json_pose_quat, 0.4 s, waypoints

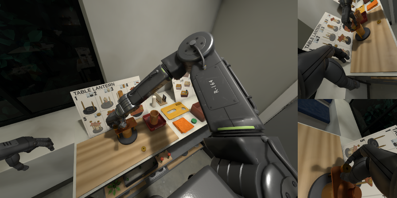R 482 -34 136, -1 -1 -100, 62 78 -1, 11, tips 10 23 104, 13 56 105, 6 38 53, -8 34 48, -18 35 43. L 440 236 205, -1 -1 -100, -52 85 0, 60, tips 13 -3 105, 20 -76 105, 5 -76 105, -9 -34 55, -18 -33 50. Base. Camera 129 -38 591, 67 -38 -64, -49 -87 0
{"right": {"position": [0.482, -0.034, 0.136], "rotation": [0.003, -0.331, -0.944, 0.006], "gripper": 0.011, "thumb": [0.010, 0.023, 0.104], "index": [0.013, 0.056, 0.105], "middle": [0.006, 0.038, 0.053], "ring": [-0.008, 0.034, 0.048], "little": [-0.018, 0.035, 0.043]}, "left": {"position": [0.440, 0.236, 0.205], "rotation": [0.004, 0.273, -0.962, 0.002], "gripper": 0.060, "thumb": [0.013, -0.003, 0.105], "index": [0.020, -0.076, 0.105], "middle": [0.005, -0.076, 0.105], "ring": [-0.009, -0.034, 0.055], "little": [-0.018, -0.033, 0.050]}, "base": [0.000, 0.000, 0.000]}

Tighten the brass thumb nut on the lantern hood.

{"right": {"position": [0.484, -0.036, 0.137], "rotation": [0.001, -0.723, -0.691, 0.000], "gripper": 0.000, "thumb": [0.016, 0.035, 0.101], "index": [0.015, 0.043, 0.101], "ring": [-0.008, 0.035, 0.047], "little": [-0.018, 0.034, 0.043]}, "left": {"rotation": [0.003, 0.272, -0.962, 0.001], "gripper": 0.061, "ring": [-0.009, -0.034, 0.054]}}
